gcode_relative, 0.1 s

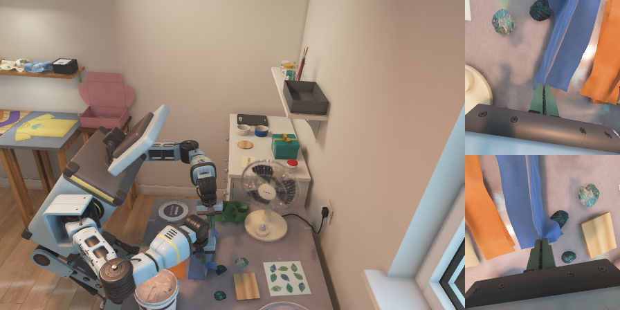R 550 -239 85, 13 13 -98, 99 0 13, 2. L 564 -44 85, 14 -14 -98, -99 1 -14, 3. Base. Camera 631 -1145 1129, 0 86 -52, 100 3 6

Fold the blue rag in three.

T1 G91 G1 X-5.6 Y0.0 Z-5.4 A0.2 B-2.4 C0.0 S3.6
T2 G91 G1 X-5.3 Y0.4 Z-5.7 A-0.4 B-2.1 C0.0 S4.3
